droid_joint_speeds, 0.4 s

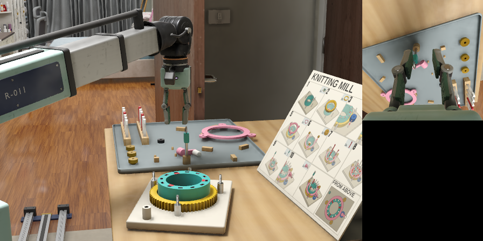R joints -4 98 139 103 0 -98 148, 743 47 145, -1 -1 -100, -58 81 0, 34. Torso joints 666. Base. Camera -260 -863 479, 72 65 -24, 66 -75 -1

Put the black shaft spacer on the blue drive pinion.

[-0.23, -0.03, 0.082, 0.084, 0.00, 0.03, 0.14, 0.65, 0.000, 0.000, 0.000, 0.000]
